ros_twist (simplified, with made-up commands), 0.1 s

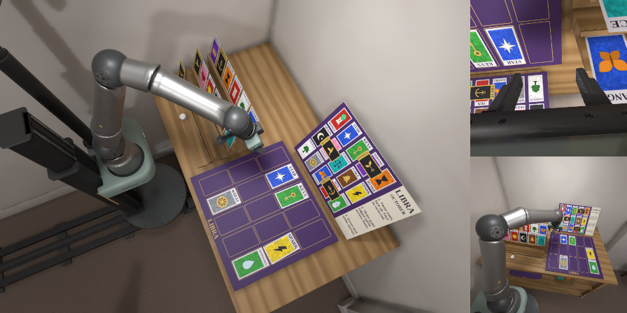R 546 -243 991, 38 -1 -92, 2 100 0, 72. Camera 301 -595 1860, 16 35 -92, 91 -41 0

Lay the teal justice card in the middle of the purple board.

twist: {linear: {x: -0.161, y: 0.165, z: 0.047}, angular: {x: -0.03, y: -0.37, z: -0.06}}
gripper: {position: 0.072}
